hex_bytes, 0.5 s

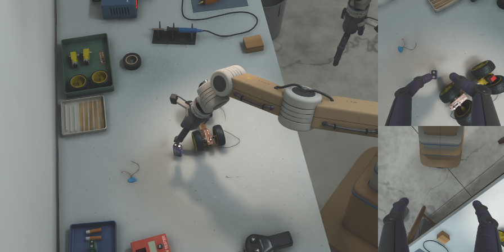R 417 1434 1277, 0 100 0, -61 0 -79, 126, tips 0 -74 146, 0 74 147. L -89 1518 1042, -41 90 15, 35 0 94, 34, tips 0 25 146, 0 -25 147. Camera 1617, -4 82 57, 100 4 0

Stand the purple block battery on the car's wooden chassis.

7FE8058008008008000008008008008008008008017238347CF7E9863BB9800800800800800800
